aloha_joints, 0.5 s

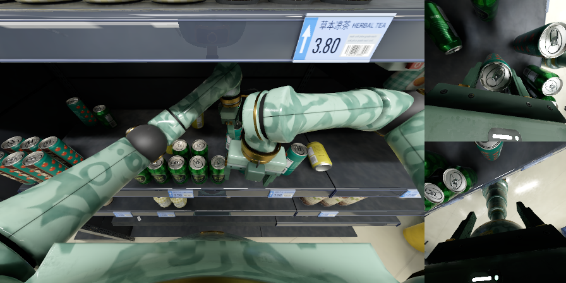R joints 84 30 -82 136 132 -121 -22, 255 -90 177, 0 0 -100, -18 -98 0, 89. L joints 65 -12 -49 56 97 -128 -10, 482 -87 129, -7 -20 -98, -94 33 0, 57. Torso joints 691. Base. Head 0 50. Camera 89 -1 525, 64 0 -77, 0 -100 0
[1.129, -0.207, -0.847, 0.985, 1.701, -2.242, -0.182, 0.52, 1.468, 0.519, -1.423, 2.374, 2.300, -2.109, -0.385, 0.81, 0.691, 0.000, 0.000, 0.000, 0.001, 0.873]

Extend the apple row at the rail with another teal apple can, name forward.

[1.099, 0.067, -0.827, 1.241, 1.820, -2.300, 0.138, 0.43, 1.468, 0.521, -1.423, 2.377, 2.299, -2.108, -0.384, 0.81, 0.691, 0.000, 0.000, 0.000, -0.002, 0.872]
